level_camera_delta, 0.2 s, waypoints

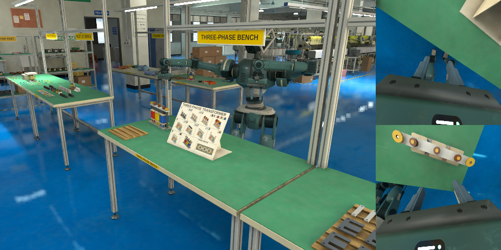R -185 411 2287, 1 100 0, -89 1 46, 69. L 431 382 1770, 0 100 0, -88 0 48, 43. Base. Camera 1506, 0 30 95, 100 0 0

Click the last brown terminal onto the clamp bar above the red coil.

R502498500500500499500 L500500500 B500500500
